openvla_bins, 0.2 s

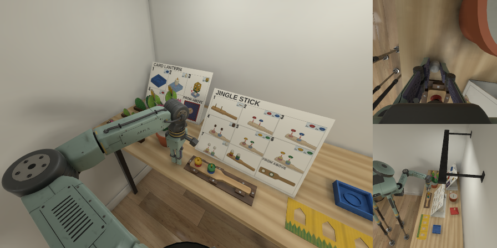R -35 147 656, 0 78 62, 42 -56 71, 23. Base. Camera 545, 0 -78 -62

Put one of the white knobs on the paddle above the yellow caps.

130 120 120 128 131 130 33 128 128 128
